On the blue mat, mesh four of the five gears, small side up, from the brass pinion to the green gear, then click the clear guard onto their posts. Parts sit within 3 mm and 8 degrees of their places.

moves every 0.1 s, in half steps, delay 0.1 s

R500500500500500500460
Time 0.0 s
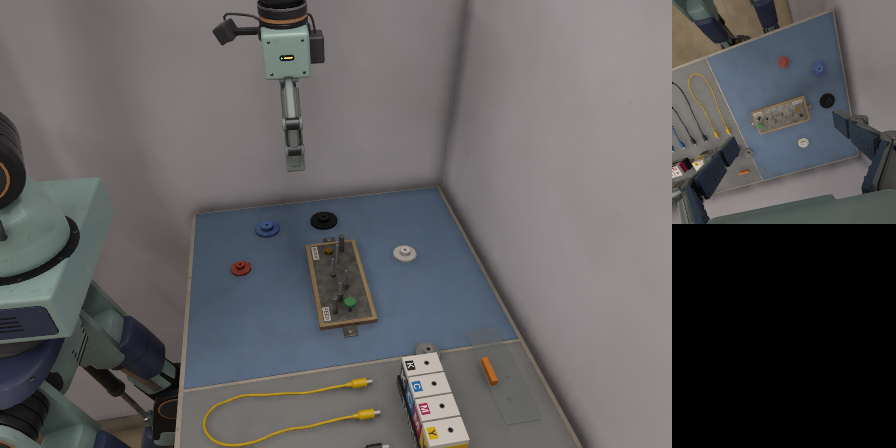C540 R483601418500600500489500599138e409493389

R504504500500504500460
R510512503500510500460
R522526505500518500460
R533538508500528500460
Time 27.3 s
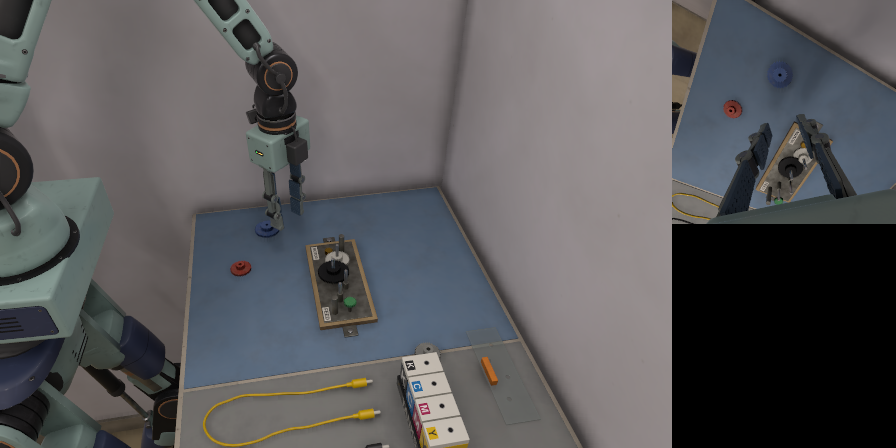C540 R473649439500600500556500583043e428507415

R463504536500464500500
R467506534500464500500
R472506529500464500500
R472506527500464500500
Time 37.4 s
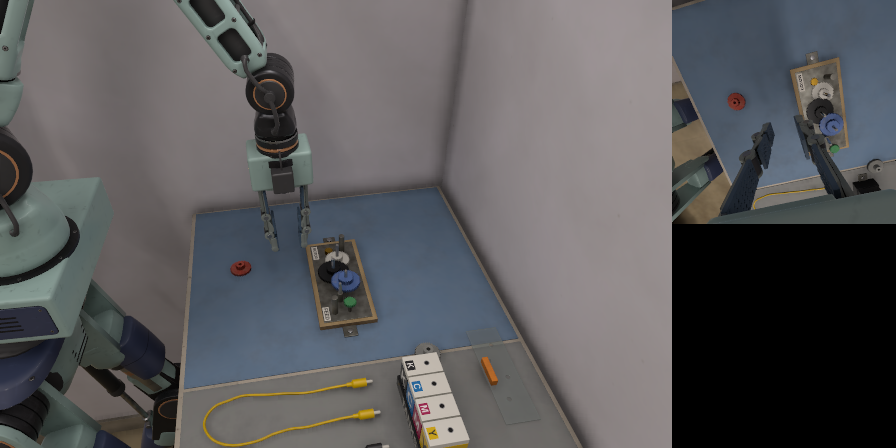C540 R475645415501600500598499518036e426504408

R410512529500502502500
R422522525500502502500
R439528519
R458524513500502502500
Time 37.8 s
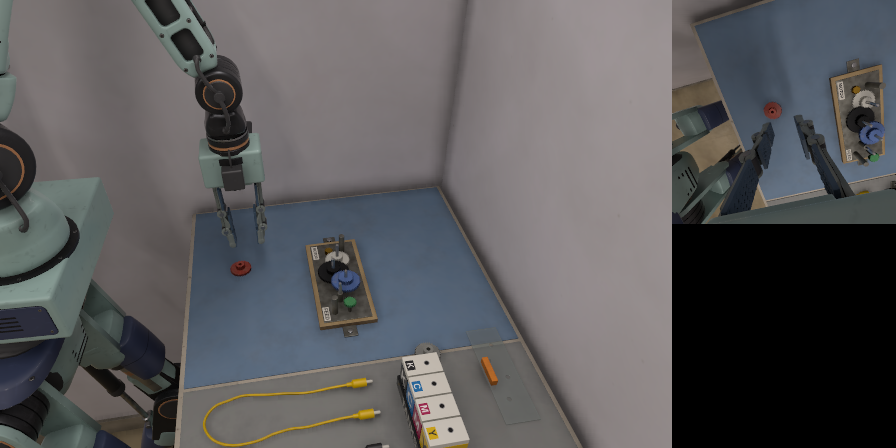C540 R456649421501600500599500516036e418500409

R475514507
R490506503
hold
hold
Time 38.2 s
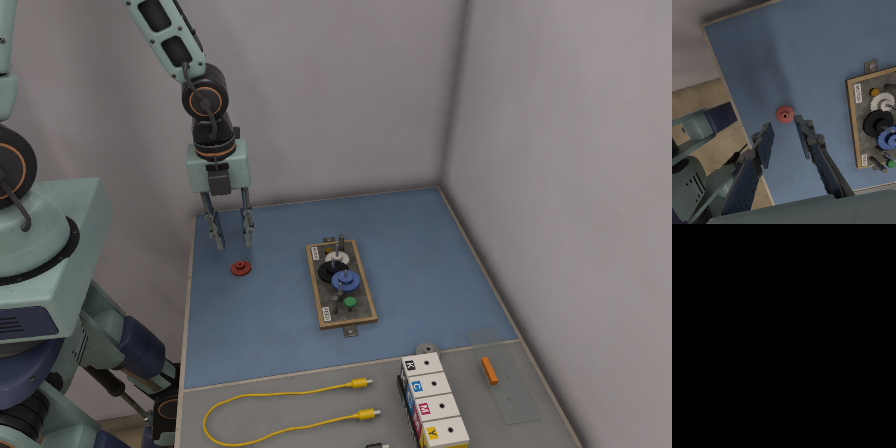C540 R452652422500600499599500516036e417501412

R502512500
R502526500
R504542500
R502550498
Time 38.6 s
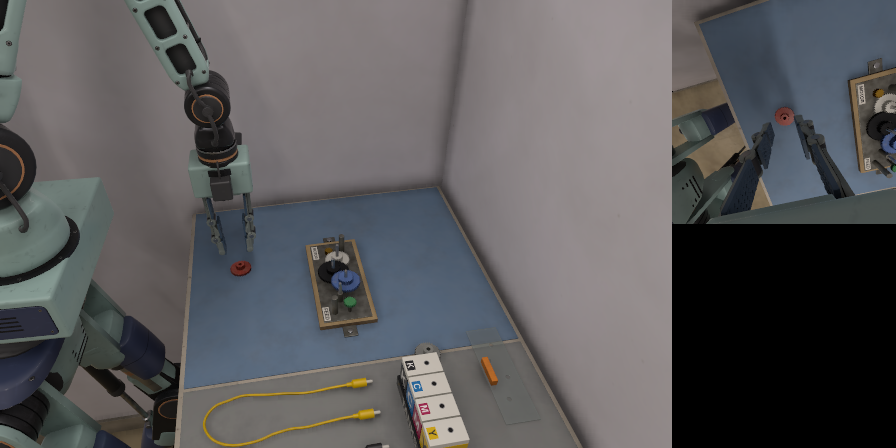C540 R452657422500600499599500516036e423505414

R502546498
R502534500
R500524502
R500514502502500500500
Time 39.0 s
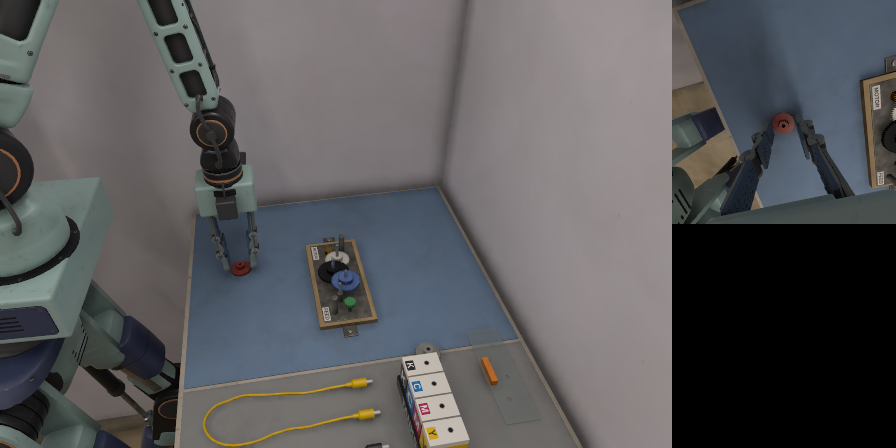C540 R452665422500600499599500516036e431510417

R500506500
hold
hold
R500500500500500500472
hold
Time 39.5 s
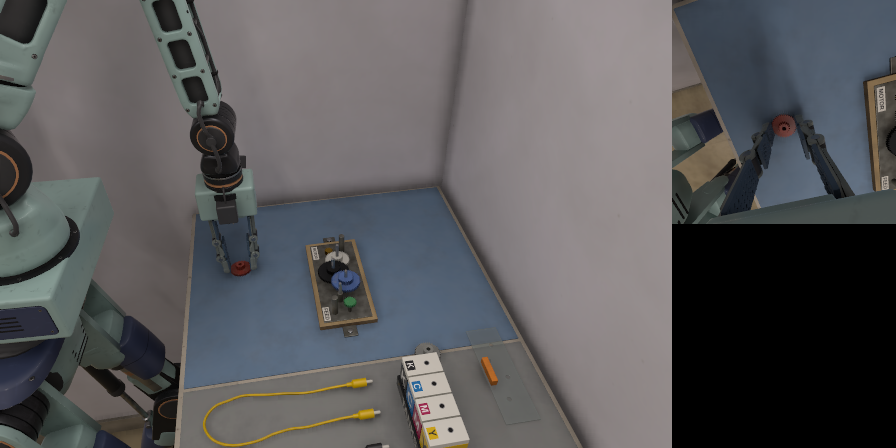C540 R452666422500600500599500516036e433511416

hold
hold
hold
hold
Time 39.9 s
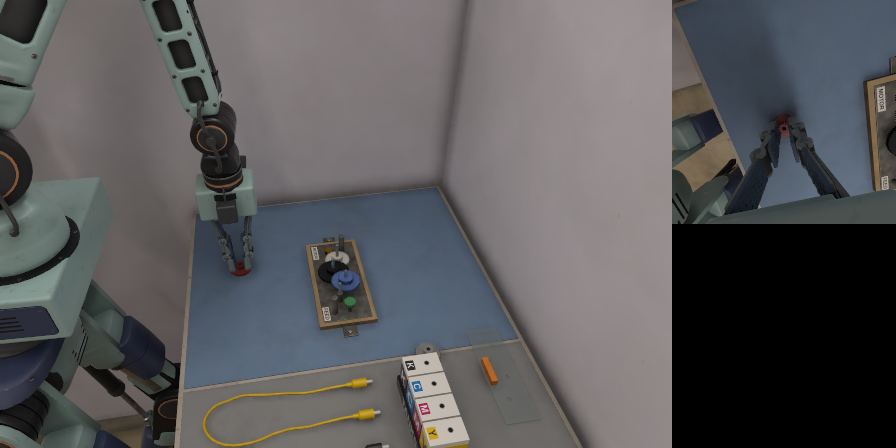C540 R452666422500600500599500516014e433511416

hold
hold
R502494500
R504484499
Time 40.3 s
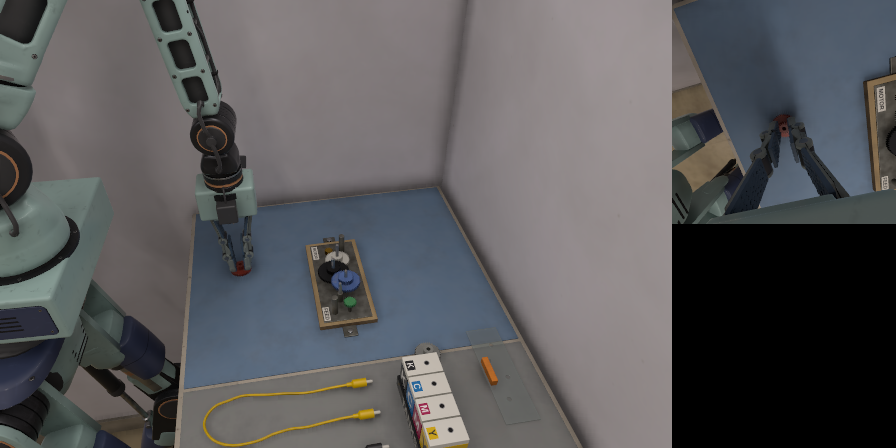C540 R452666422500600500599500516014e432510416

R515472492
R530464484
R552460474
R567460466
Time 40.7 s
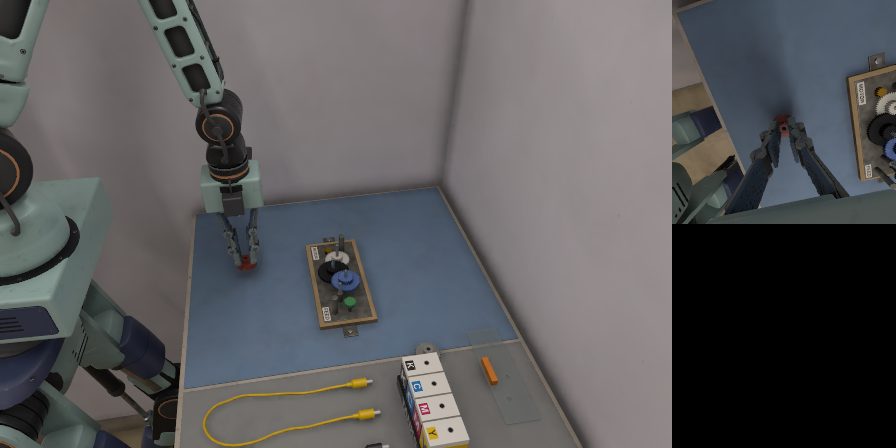C540 R457659420500600500599500516014e429507413

R575460463
R577462461
R582466460
R582476460
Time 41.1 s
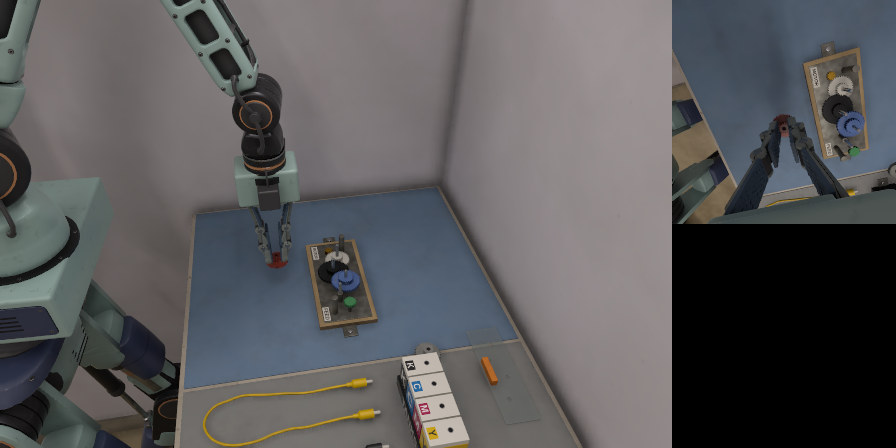C540 R476650410499600500599501516014e430505406

R581488462
R579498462
R569506466
R558510471
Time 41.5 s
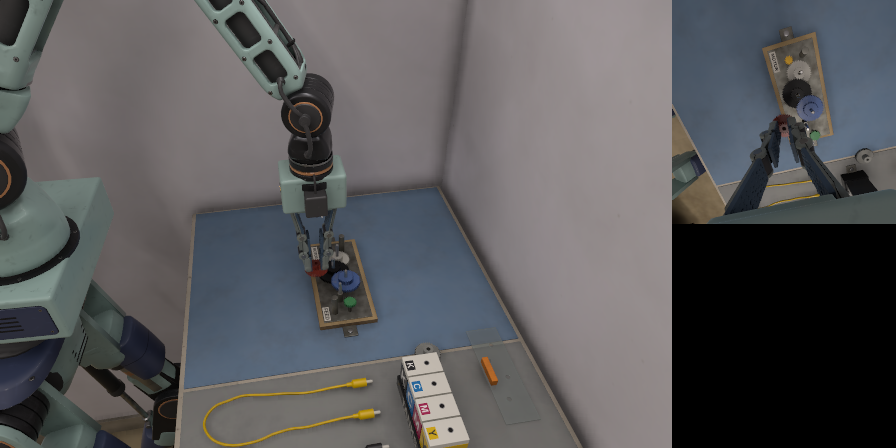C540 R493649402499600500599501516014e439510404

R541508481
R526504487
R513502494
hold
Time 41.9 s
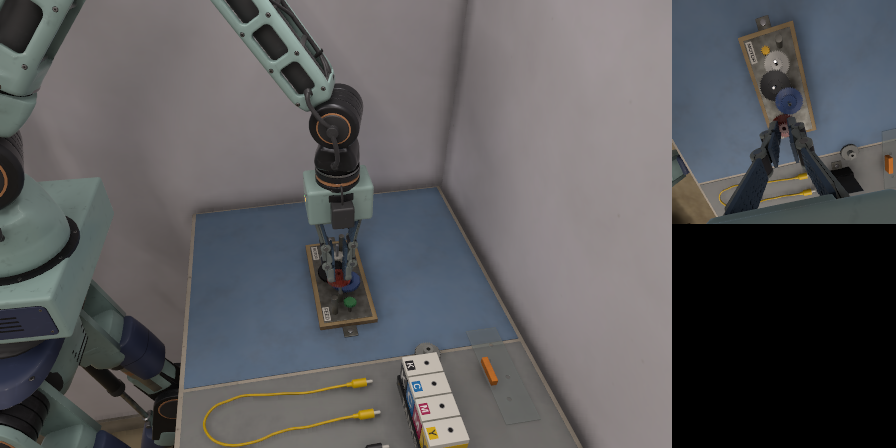C540 R499650399499600500599501516014e443512403

hold
hold
hold
R500502502500506500500
R500506504500512500500
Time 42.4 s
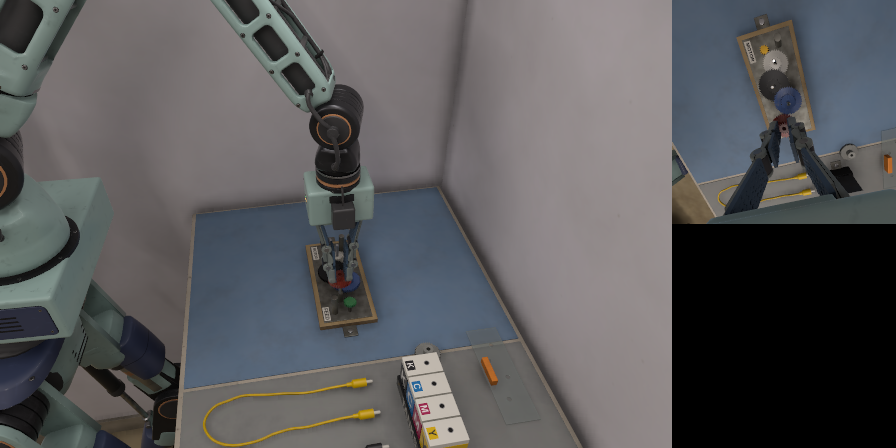C540 R500650399500600500599500515014e444513403

R500508502
R502510500
R500510500
R500510500
